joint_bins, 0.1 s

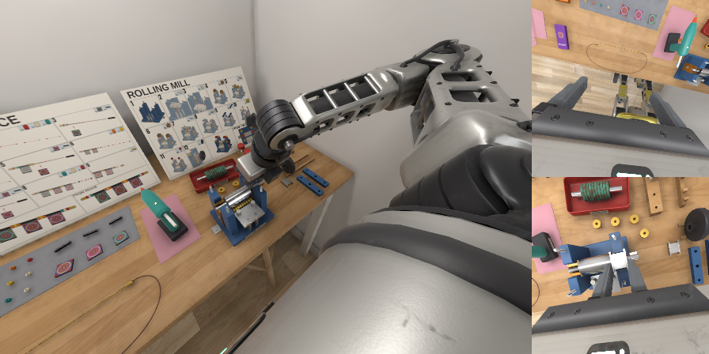R joints 102 69 -110 141 -116 75 76, 362 -233 126, 38 0 -93, 0 -100 0, 26. L joints 136 51 -102 111 -54 102 -119, 342 207 351, 0 0 -100, 0 -100 0, 110. Torso joints 391. Base. Head -40 46. Camera 102 -52 465, 53 -45 -72, -64 -77 0

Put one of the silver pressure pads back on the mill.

127 128 127 128 127 128 128 1 128 128 128 128 128 128 128 255 128 128 128 128 128 128
